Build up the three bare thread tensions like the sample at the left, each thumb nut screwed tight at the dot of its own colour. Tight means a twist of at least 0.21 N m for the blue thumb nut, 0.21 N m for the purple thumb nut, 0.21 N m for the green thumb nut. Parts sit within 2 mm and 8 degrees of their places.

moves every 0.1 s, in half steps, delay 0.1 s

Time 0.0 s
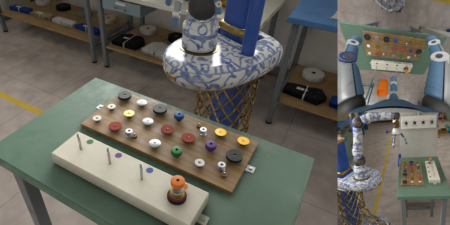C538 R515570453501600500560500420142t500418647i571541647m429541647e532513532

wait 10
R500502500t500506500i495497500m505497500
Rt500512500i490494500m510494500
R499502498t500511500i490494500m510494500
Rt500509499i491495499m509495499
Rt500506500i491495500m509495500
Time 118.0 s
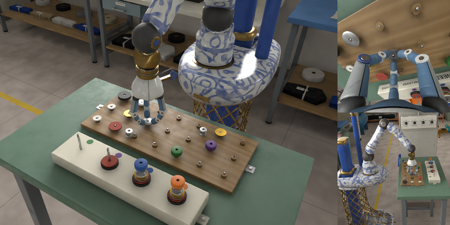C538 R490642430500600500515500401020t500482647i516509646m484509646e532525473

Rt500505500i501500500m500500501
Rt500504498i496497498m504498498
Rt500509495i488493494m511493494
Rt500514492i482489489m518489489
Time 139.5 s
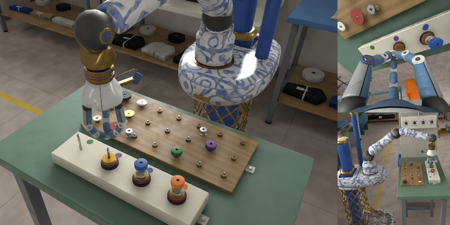C538 R468621389500600501515501401011t500487647i512507647m488506647e518549451

hold
R501502497
hold
hold
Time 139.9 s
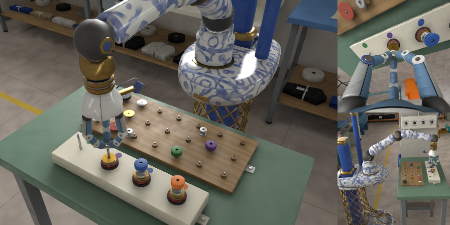C538 R469623385500600500515500401011t500487647i512507647m488506647e517553449

hold
R498504501
R497508499
R497510499
R500510500
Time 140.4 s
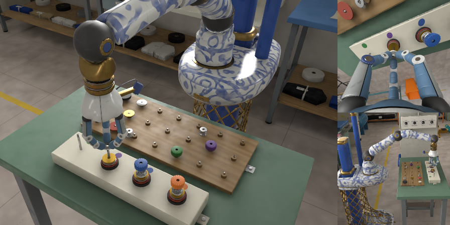C538 R469624384500600500515500401011t500487647i512507647m488506647e517553449

R501514502
R500518500
R500522500
R500524500
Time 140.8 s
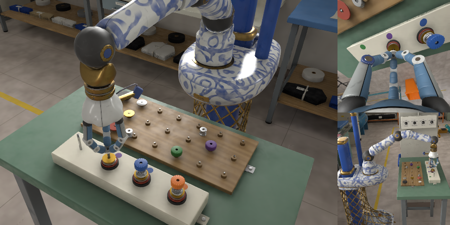C538 R469627384500600500515500401011t500487647i512507647m488506647e517554448

R500524500
R498520501
R498512501
R500504500i481489487
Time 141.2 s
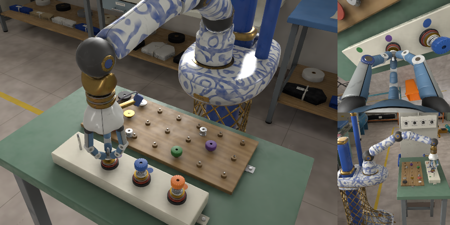C538 R469632384500600500515500401011t500487647i512506647m488506647e517555448

R500502500t500510494i486493491m514493491
Rt500500498i498499497m502499497
Rt500492500i505504499m494504499
Rt500491501i507505500m493505500
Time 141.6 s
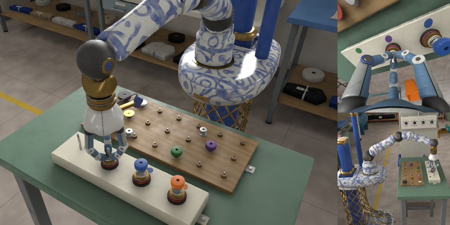C538 R469633384500600500515500401011t500487646i512507647m488506647e517555448

Rm492505501
Rt500498500m496502501
Ri501500500m499500500
hold
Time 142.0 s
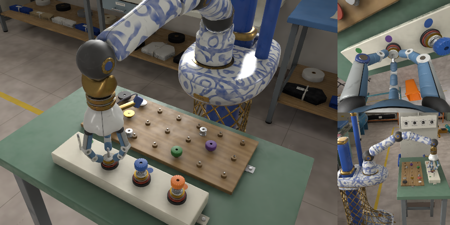C538 R469633384500600500515500401028t500479646i519511647m481511647e517555448

hold
R500484500t500498500i501501500m499501500
R501466502500502500500
R513450509500506500500
R528442518500512500500
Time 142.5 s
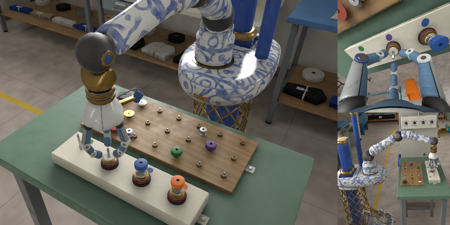C538 R469628385500600500513500401030t500477646i520512646m480511647e517554448

R556456533500518500500
R580480546500520500500
R592496554500522500500
R593506556502524499500e572440544
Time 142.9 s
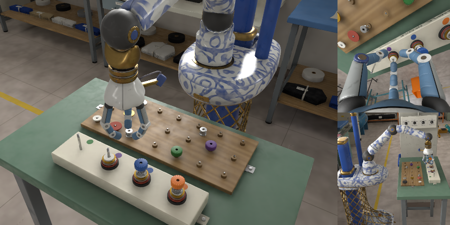C538 R483620393500600499500499400030t500477646i520512647m480512647e528540455

R593512556502522499500e565452544
R592514554502522499500
R592516554502522499500
R592518554502524499500
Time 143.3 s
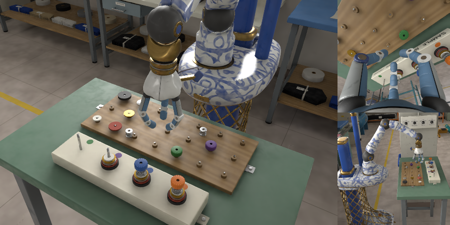C538 R503623405500600499483499401030t500477646i520512647m480512647e542528466

R592522554502524499500
R588526551500522500500
R577530545500522500500
R562534537501522497500
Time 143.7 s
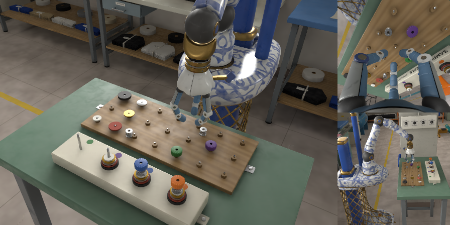C538 R522629417499600499466499406030t500477646i520512647m480512647e550521478

R539532521501516497500
R518524509502510499500
R506512504
R501504502
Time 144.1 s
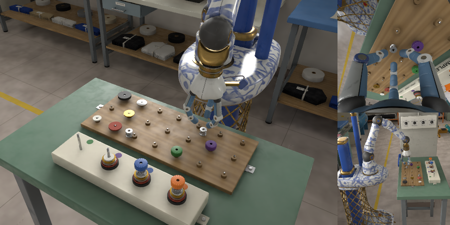C538 R529635422500600500456500410030t500477646i520512647m480512647e553521480

hold
hold
hold
R500512500
R500524500
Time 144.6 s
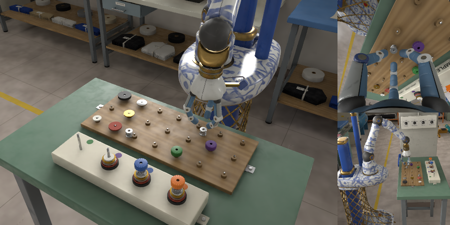C538 R529635422500600500456500410030t500477646i520512647m480512647e553521479

R500528500
R500530500
R500526500
R500520500t500502500i499499500m501499500
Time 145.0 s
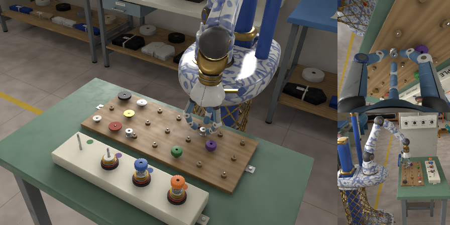C538 R530641422500600501456500410030t500477646i520512647m480512647e553523475

R500512500t500503499i496497498m504497498
R500508500t500501500i499499500m501499500
Rt500502499i497498499m503498499e507502497
Rt500499501i501501501m499501501
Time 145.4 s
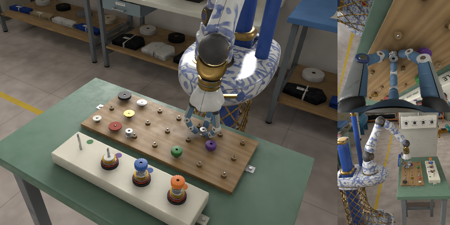C538 R530644422500600500456500410025t500479646i518510646m482510646e553524473

Rt500500501
Rt500501501i499500501m501500501
Rt500505500i496498500m504498500
Rt500506500
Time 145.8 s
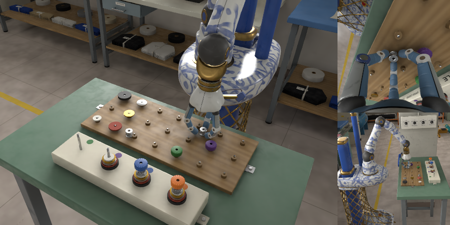C538 R530645422500600500456500410025t500480647i518510647m482510647e554524473

Rt500506500i496497500m505497500
Rt500506500i496497500m504497500
Rt500503498i497498498m503498498
Rt500505497i493496496m506496496
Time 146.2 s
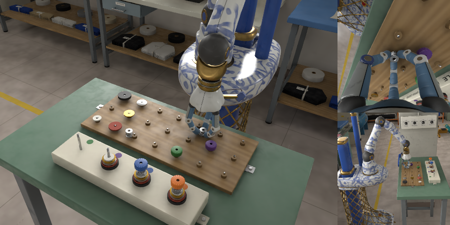C538 R530644422500600500456500410017t500485648i515509647m486508648e554524473

hold
Rm506497497
hold
hold
R500484500
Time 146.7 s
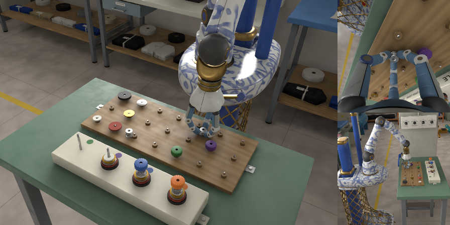C538 R530645422500600500456500410016t500485647i514509646m486508646e554524473

R497466499
R488446493
R472432482
R446436470500494500500
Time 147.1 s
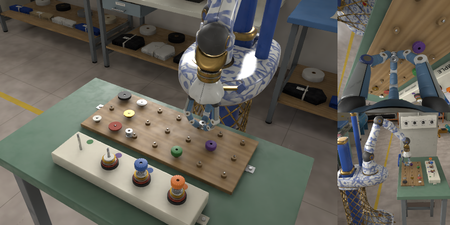C538 R528636420500600500456500410016t500485647i514509646m486508646e554522477

R425448458500486500500
R414462450500480500500
R412472449500476500500
R412478449501474502500
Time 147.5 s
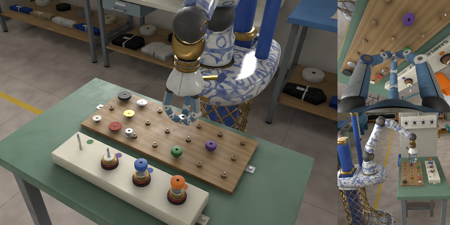C538 R512625411500600500466500406016t500485647i514509646m486508646e548523474

R409482448501474502500
R409486448500474500500e455544446
R409488448498474501500m506498498
R411490447498474501500
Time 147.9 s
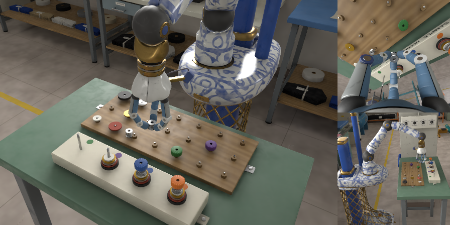C538 R492621399500600501486501401016t500485647i514509646m486508646e538532462

R411494447498474501500
R418502453498474501500
R432508459498474501500
R456510472498480501500
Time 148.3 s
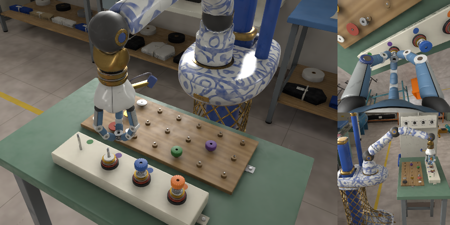C538 R473621388500600501506501400016t500485647i514509646m486508647e524545452

R475512485498488501500
R491508495
hold
hold
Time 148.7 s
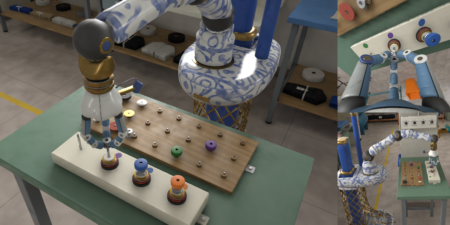C538 R468623385500600500514500401016t500485647i514509646m486508647e517553449

hold
hold
R500502500
R498506501
R498510501
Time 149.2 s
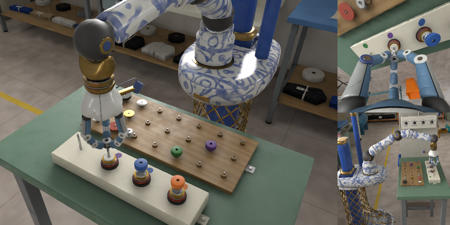C538 R469623385500600500514500401016t500485647i514509646m486508647e517552449

R500508500
R500506500
R500506500
R500508500
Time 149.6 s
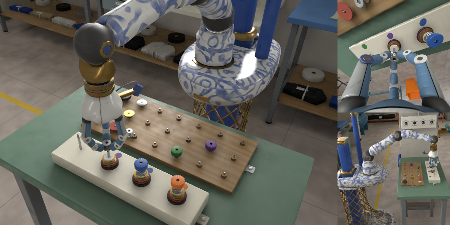C538 R468625385500600500514500401016t500485647i514509646m486508647e517553449

R500508500
R500510500
R501508502
R501506502
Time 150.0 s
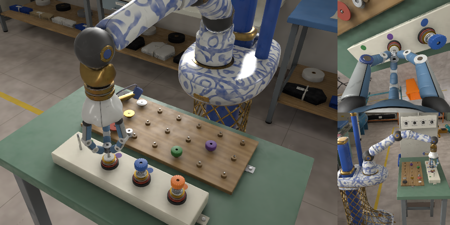C538 R468627385500600500514500401016t500485647i514509646m486508647e517553449

Rt500504498m507498497
R498502501500498500500
R497502499
hold
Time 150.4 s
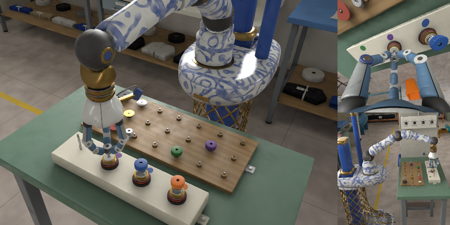C538 R468628385500600500515500401016t500485647i515509647m487509647e517553449

R501500497t500503498i494497497m505498497
R502502499t500502499i495498498m504498498
R503504501
R501506502i494498497m503499498
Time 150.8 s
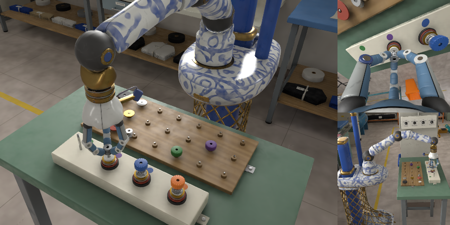C538 R468628385500600500515500401016t500484646i515508647m487508646e517554449

R500508500
R500510500
R498512501
R498510501
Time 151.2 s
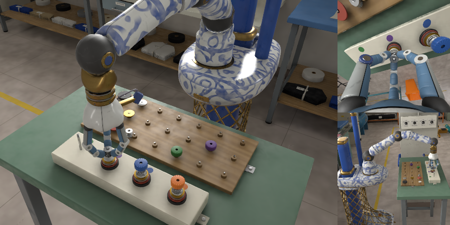C538 R469630385500600500515500401017t500484646i514509646m486509646e517554449

R500506500
R500504500t500502499i496498498m503499499
Rt500501500i499499500m501500500
Rt500499500i501500500m499500500
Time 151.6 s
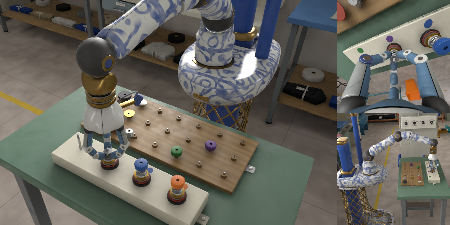C538 R468632385500600500515500401017t500484646i514509646m486509646e517554448

Rt500498500i501501500m499501500
Rm499501500
hold
hold
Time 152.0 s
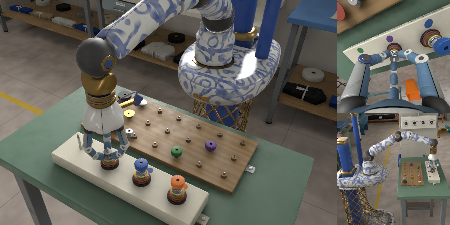C538 R468632385500600500515500401020t500483647i516510646m485510646e517554448

hold
R500486500t500497500i502501500m498501500
R503468501500498500500t500491500i508504500m493504500
R515452504500480500500t500491500m493504500
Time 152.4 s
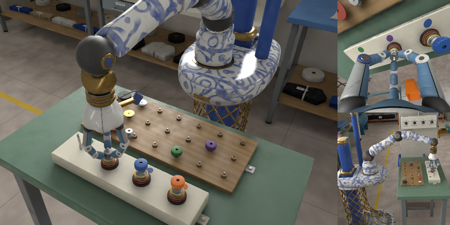C538 R468630385500600500515500401023t500481647i517510646m484510646e517554448

R533444509500460500500m494503500
R560458520502442499500
R584480527502428499500e554434534
R598498529502422499500e558438539
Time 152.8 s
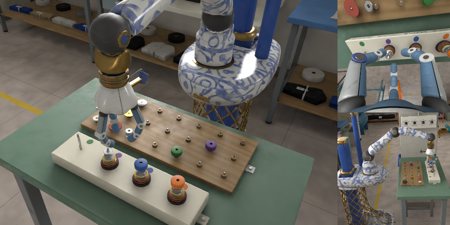C538 R478621388500600500548500412038t500473647i524514646m477514646e522545453

R600506530502422499500
R598512529502422499500
R598514529502422499500
R600516528502422499500
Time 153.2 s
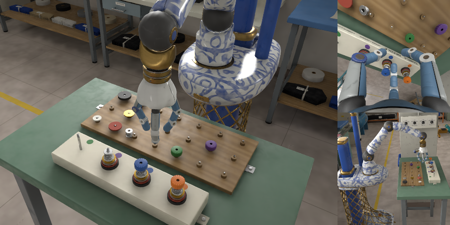C538 R500622395499600500589500454039t500473647i524514646m477514646e533532462

R598520529502422499500
R596524530502422499500
R593526529501422497500
R582530523501422497500
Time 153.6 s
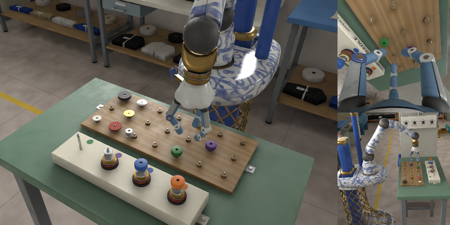C538 R521627402499600500599501513039t500473647i524514646m476514646e538526470

R564534518502426499500
R538532511502442499500e509502496
R516524506500462500500
R505512502499482498500
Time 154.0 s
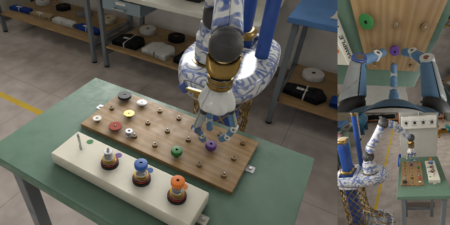C538 R533634405500600500581500558039t500473647i524514646m476514646e541525471

hold
R500500500500500500500
hold
hold
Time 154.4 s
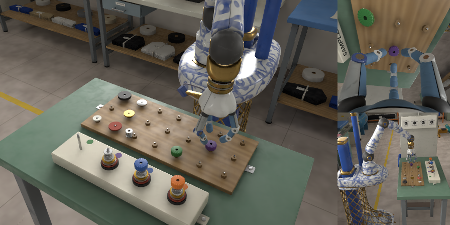C538 R534635406500600500578500562039t500473647i524514646m476514646e541525471

hold
R500510500
R500520500
R500524500
R498526501
